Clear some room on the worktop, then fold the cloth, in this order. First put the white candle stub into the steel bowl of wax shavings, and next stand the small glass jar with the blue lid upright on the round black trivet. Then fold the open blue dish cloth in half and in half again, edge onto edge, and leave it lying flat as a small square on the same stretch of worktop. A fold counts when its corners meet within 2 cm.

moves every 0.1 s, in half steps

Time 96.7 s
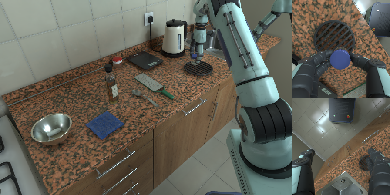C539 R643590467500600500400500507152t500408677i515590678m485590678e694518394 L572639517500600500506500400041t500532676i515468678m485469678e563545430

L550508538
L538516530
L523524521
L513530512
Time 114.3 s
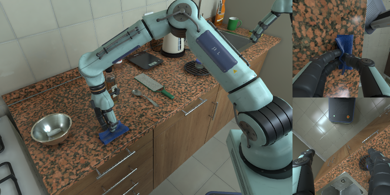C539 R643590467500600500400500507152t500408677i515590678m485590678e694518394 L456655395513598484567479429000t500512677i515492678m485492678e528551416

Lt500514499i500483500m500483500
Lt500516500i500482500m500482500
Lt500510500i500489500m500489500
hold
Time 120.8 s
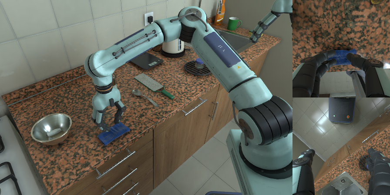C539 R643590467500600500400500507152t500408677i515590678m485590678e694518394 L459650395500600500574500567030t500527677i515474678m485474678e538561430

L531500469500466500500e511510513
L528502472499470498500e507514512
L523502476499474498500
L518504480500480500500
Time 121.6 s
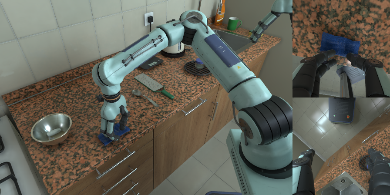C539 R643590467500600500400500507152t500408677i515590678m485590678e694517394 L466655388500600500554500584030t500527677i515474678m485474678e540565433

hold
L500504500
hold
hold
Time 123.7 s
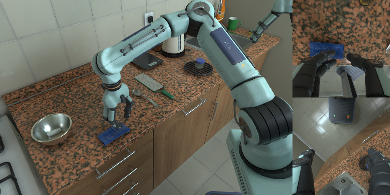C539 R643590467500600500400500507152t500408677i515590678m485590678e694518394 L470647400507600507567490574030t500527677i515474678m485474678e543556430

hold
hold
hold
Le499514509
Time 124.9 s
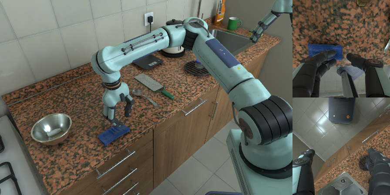C539 R643590467500600500400500507152t500408677i515590678m485590678e694517394 L470647401507599507568490573030t500527677i515474678m485474678e543572438

L501516497502504499500e496522506
L503530497502510499500
L502534495
L501530497500504500500
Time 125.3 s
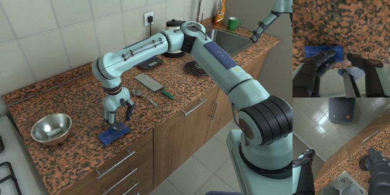C539 R643590466500600500400500507152t500408677i515590678m485590678e694518394 L470652400508599507571489569030t500527676i515474678m485474678e541577439

L502528499
L502524499
L500516496500508500500
L500506496500516500500
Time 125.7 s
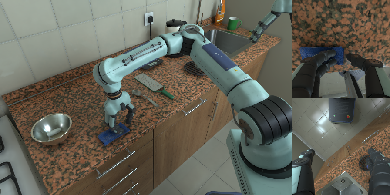C539 R643590467500600500400500507152t500408677i515590678m485590678e694518394 L470657399508599507574489566029t500527677i515475677m485475678e541579440

L503500492500526500500i500500501e501490497
L505500490500534500500
L505502490500538500500
L505502490500538500500i500499501
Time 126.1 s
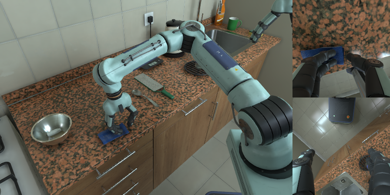C539 R643590467500600500400500507152t500408677i515590678m485590678e694518394 L471657397509599505588490546029t500527677i515475678m485475677e541575438

L504502488500538500500m500498501
L504502488500538500500e499480492
L504502488499538498500e500484494
L504502488499538498500i500499500m500498501e499482492
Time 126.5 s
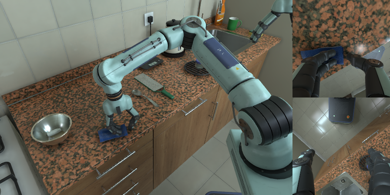C539 R643590467500600500400500507152t500408677i515590678m485590678e694518394 L472657395510599502597490520030t500527677i515475678m485475678e541571436

L504502488500540500500e501478491
L504502488500540500500i500499500e501478491
L505502490499538498500e501480491
L505502490499538498500i500499500e503480492
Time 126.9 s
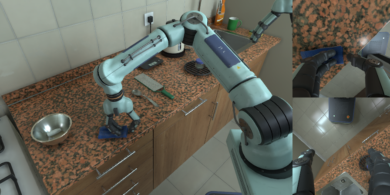C539 R643590467500600500400500507152t500408677i515590678m485590678e694517394 L472657393510599500599490495030t500527677i515474678m485474678e541566434

L505502490500540500500
L504502488500540500500
L506502487497538499500
L506502487497538499500
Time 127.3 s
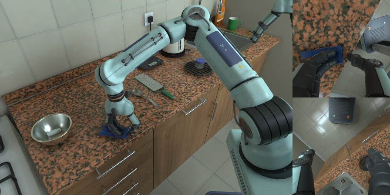C539 R643590466500600500400500507152t500408677i515590678m485590678e694518394 L473657390510599497594490467031t500527677i515473678m485474678e541561432

L504502488499538498500e503482492
L504502488500540500500i500501500e503482490
L504502488500540500500e505480490
L506500489499538498500
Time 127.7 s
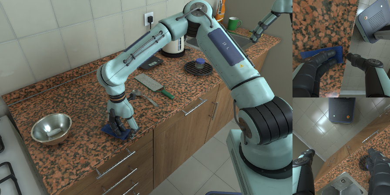C539 R643590467500600500400500507152t500408677i515590678m485590678e694518394 L474657387508600494578490439031t500527677i515474678m485474678e542556429

L508502488500536500500
L506504487503534503500
L507504486511522513500i500501501
L511508485521508520500e509454468
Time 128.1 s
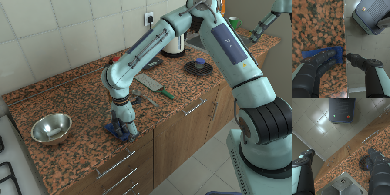C539 R643590467500600500400500507152t500408677i515590678m485590678e694518394 L475657385501600499565499424031t500527677i515474678m485474678e543549425

L515510483527500524500e505448457
L513510484529500525500i500501500m500501500e497442443
L513512484529500525500
L512512487529500525500
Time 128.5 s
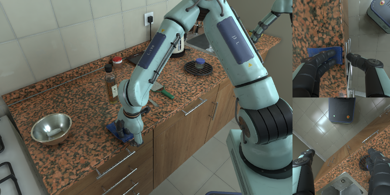C539 R643590467500600500400500507152t500408677i515590678m485590678e694518394 L477659383483596521562527427031t500527677i515474679m485473679e543537413

L512510487528498523500i500502499m500501499
L512512487528498523500e461470423
L510512487526500522500m500501499e456492442
L508510488524500523500m500501500e449512464
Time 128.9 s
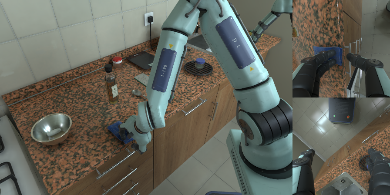C539 R643590466500600500400500507152t500408677i515590678m485590678e694518394 L479661381467586539556551435031t500527677i515474678m485474678e535530397

L507508491521500520500e447520474
L503504492519498514500m500502500e454518475
L500500496513498506500
hold
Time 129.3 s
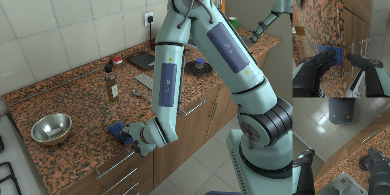C539 R643590466500600500400500507152t500408677i515590678m485590678e694518394 L479661380459578548552563442030t500527677i515475678m485475678e526533392

L501500502
L503500501500500500500
L500500500i500499500m500499500
L500500500
hold
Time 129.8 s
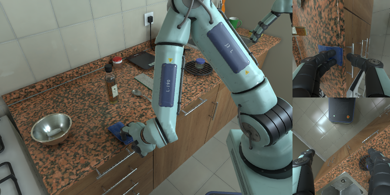C539 R643590467500600500400500507152t500408677i515590678m485590678e694518394 L480661380459578548552563442030t500527677i515474678m485474678e526533392

Lt500498500i500502500m500502500
Lt500495500i500505500m500505500
hold
Lt500495500i500505500m500505500
Lt500495500i500505500m500505500
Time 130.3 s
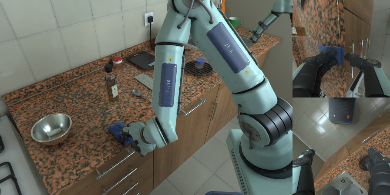C539 R643590467500600500400500507152t500408677i515590678m485590678e694518394 L479661380459578548552563442022t500522676i515478678m485478678e526533392

Lt500495500i500506500m500505500
Lt500495500i500506499m500506499
Lt500495500i500507499m500507499
Lt500495500i500507499
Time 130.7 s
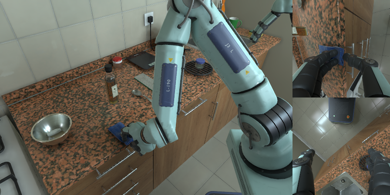C539 R643590467500600500400500507152t500408677i515590678m485590678e694517394 L479661380459577548552563442012t500516676i515481679m485481679e526533392

Lt500495500m500506499
Lt500495500i500501499m500501499
Lt500495500i500501499
Lt500495500
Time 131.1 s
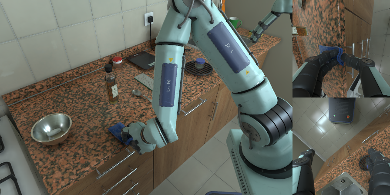C539 R643590467500600500400500507152t500408677i515590678m485590678e694518394 L479661380459577548552563442006t500510677i515481679m485481678e526533391

Lt500495500
L500500500497500499500t500499499i500503499
L499494503494500496500t500497498i500506498m500505499
L498488505491500495500t500494497i500509498m500508498
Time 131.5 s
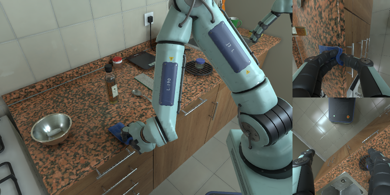C539 R643590467500600500400500507152t500408677i515590678m485590678e694518394 L479661380460578548552563442004t500507676i515481679m485481678e528532392

L496482506491500495500t500493497i500508498
L492476507488502492500i500507498m500506498
L487474510485502489500e550496549
L486474514481500486500e552514576
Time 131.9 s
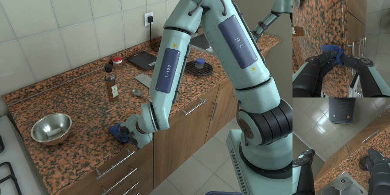C539 R643590466500600500400500507152t500408677i515590678m485590678e694518394 L478656381466585541555553436000t500506676i515484678m485484678e537528397

L484474519480498482500e550522577
L480472521477498479500e545526570
L477470522474498478500e536530563
L474472527472498477500e524532555
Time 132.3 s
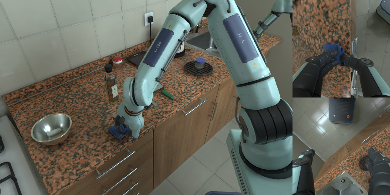C539 R643590466500600500400500507152t500408677i515590678m485590678e694518394 L474650385478594525562533429000t500507676i515484678m485484678e547534412

L473478530471498475500e508542553
L472484528473498474500e492554550
L474492526473498476500
L475500525477498479500
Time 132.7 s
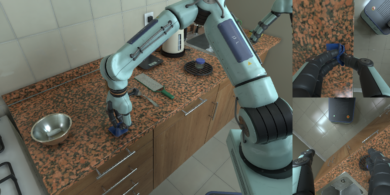C539 R643590467500600500400500507152t500408677i515590678m485590678e694517394 L469647390496600504567506426000t500507676i515485678m485484677e546544423

L480502521481498484500
hold
L499500503
hold
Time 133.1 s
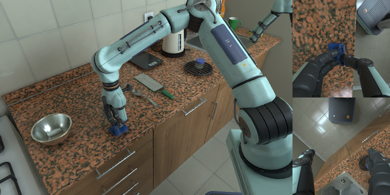C539 R643590467500600500400500507152t500408677i515590678m485590678e694517394 L467647393503600495567494426000t500507676i515485678m485485677e543550426

L500500500
hold
L492506507496500495500
L485514517490500491500
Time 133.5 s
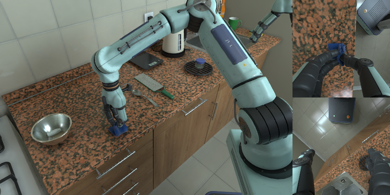C539 R643590466500600500400500507152t500408677i515590678m485590678e694517394 L466647394504600495567493426000t500507676i515485678m485485677e542551426

L475522525487500488500
L474526527484500487500
L479524523485498489500
L483520517490498491500
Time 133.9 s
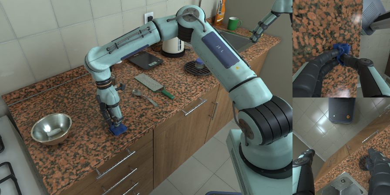C539 R643590467500600500400500507152t500408677i515590678m485590678e694517394 L461652398513598484567479428000t500507676i515485678m485485677e536561429

L491512510495500493500
L497506503
hold
L500498500501500502500
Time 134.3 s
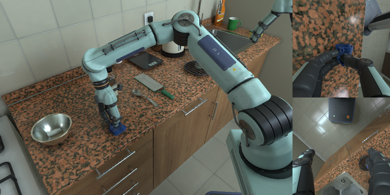C539 R643590467500600500400500507152t500408677i515590678m485590678e694517394 L460654400516597481566475429000t500507676i515485678m485485677e533564429

hold
hold
L503500497
L508500493
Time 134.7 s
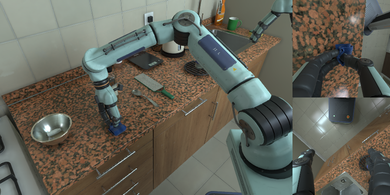C539 R643590467500600500400500507152t500408677i515590678m485590678e694517394 L460654400516597482566476429000t500507676i515485678m485485677e534563429

L509500490e506502504
L507500491
L504500494
hold
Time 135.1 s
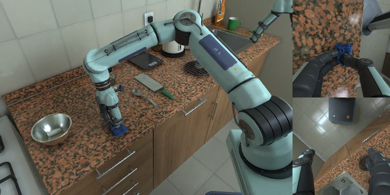C539 R643590467500600500400500507152t500408677i515590678m485590678e694518394 L462654398516597482566476429000t500507676i515485678m485485677e535563429

hold
L502500499
hold
Lt500496497i500503498m500503499
Lt500506499i500498499m500498500
Lt500514500i500493500m500494501
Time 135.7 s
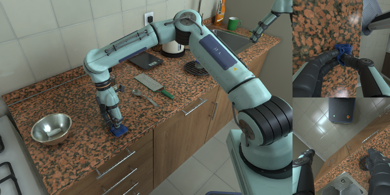C539 R643590467500600500400500507152t500408677i515590678m485590678e694518394 L462654398516597482566476429000t500508676i515485677m485485677e535563429

Lt500516501i500492501m500492501
hold
Lt500505500
Lm500499500
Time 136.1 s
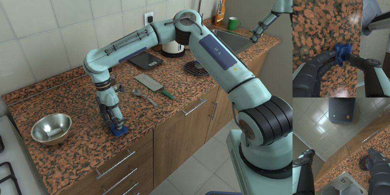C539 R643590467500600500400500507152t500408677i515590678m485590678e694518394 L462654398516597482566476429024t500524677i515478678m485477678e535563429

hold
L497496503504500505500
L493492509513500510500
L493482509516500513500
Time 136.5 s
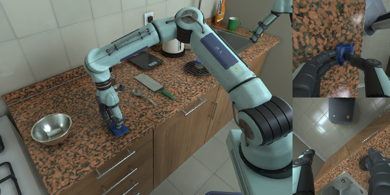C539 R643590467500600500400500507152t500408677i515590678m485590678e694518394 L461653399511599487567483428024t500524676i515477678m485477678e536561429

L495472504516500513500
L502464499516500513500
L513464489513502512500e529452486
L520472479510506509500e530458488
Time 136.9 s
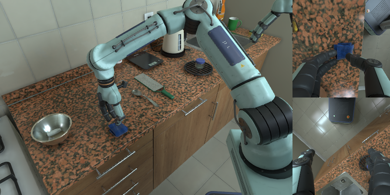C539 R643590467500600500400500507152t500408677i515590678m485590678e694518394 L462646398502600497567497426024t500524676i515477678m485477678e541552426

L523486476507506506500
L517496483503504503500
hold
L502500499
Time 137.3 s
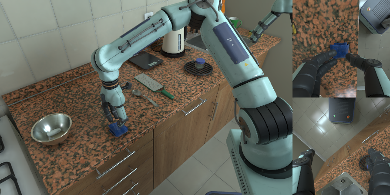C539 R643590467500600500400500507152t500408677i515590678m485590678e694517394 L464645395500600500565500424024t500524676i515477678m485477678e544547424

hold
hold
L500514500
L498534501
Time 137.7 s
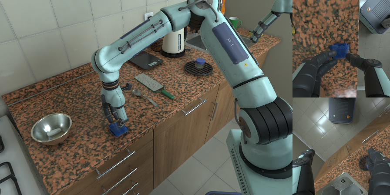C539 R644590466500600500400500507152t500408677i515590678m485590678e694517394 L465647395500600500565500424024t500524676i515477678m485477678e543547424

L496542501
L498538501e487524511
L500530500
L500528500
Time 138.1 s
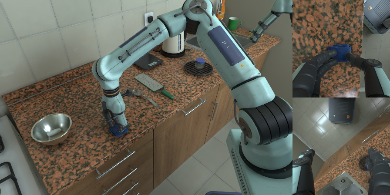C539 R643590467500600500400500507152t500408677i515590678m485590678e694517394 L464655395500600500565500424024t500524676i515477678m485477678e541552426

L495518504
L489508511
L486504519i500499501
L485504521m500499501
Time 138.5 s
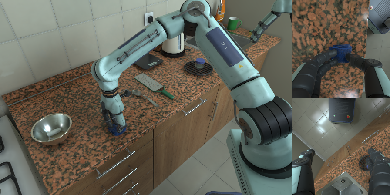C539 R643590466500600500400500507152t500408677i515590678m485590678e694517394 L462656398500600500565500424023t500524676i515479677m485479677e539554427

L485504521
L484504519i500497501
L488494513t500500501
L494480507i500496502m500497502e504496499
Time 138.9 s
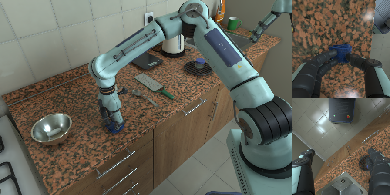C539 R643590467500600500400500507152t500408677i515590678m485590678e694517394 L459655401500600500565500424023t500524677i515478678m485478678e538555427

L499464503e511486496
L501452502i500498501m500499500e512478491
L502454499i500501499e511476489
L500462500t500500499m500501499e507480491
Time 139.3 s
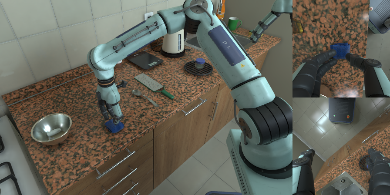C539 R643590467500600500400500507152t500408677i515590678m485590678e694518394 L459646401500600500565500424025t500524677i515477678m485477678e541551425

L500478500
L500490500
hold
hold
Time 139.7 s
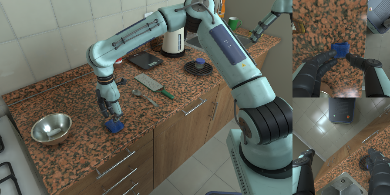C539 R643590467500600500400500507152t500408677i515590678m485590678e694517394 L459644401500600500565500424024t500524676i515477678m485478678e541550425

L510478487t500501500i500499500m500499500
L521454477t500505500i500495500m500495500
L532432466t500508500i500492500m500492500e532452477
L536424460t500510500i500490500m500490500e537450475
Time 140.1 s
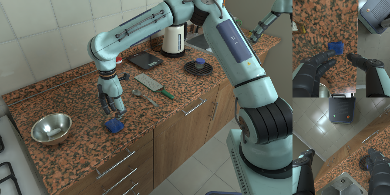C539 R643590466500600500400500507152t500408677i515590678m485590678e694517394 L464634396499600500565500424036t500530676i515472678m485472678e545543422

L534426461t500511500i500489500m500489500e535452473
L529434465t500511500i500489500m500489500e530460473
L523448472t500511500i500488500m500488500e523470478
L518462480t500508500i500491500m500491500e518480484
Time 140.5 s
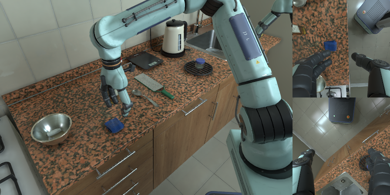C539 R643590466500600500400500507152t500408677i515590678m485590678e694518394 L470621389499600500565500424063t500544676i515458678m485458678e553534416

L508478488
hold
L500500500
hold
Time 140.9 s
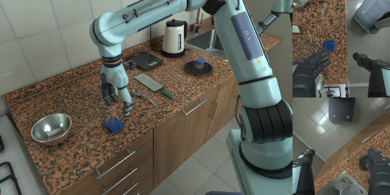C539 R643590467500600500400500507152t500408677i515590678m485590678e694518394 L470619388500600500565500424069t500546676i515455678m485455678e554533415

hold
hold
hold
hold
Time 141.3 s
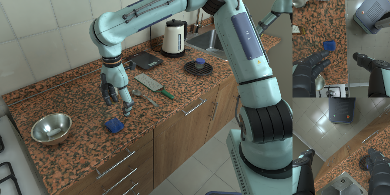C539 R643590467500600500400500507152t500408677i515590678m485590678e694518394 L471619388500600500565500424069t500546676i515455678m485455678e554533415

hold
hold
hold
hold
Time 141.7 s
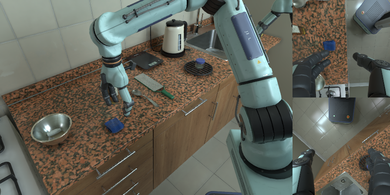C539 R643590467500600500400500507152t500408677i515590678m485590678e694518394 L471619388500600500565500424069t500546676i515455678m485455678e554533415

done
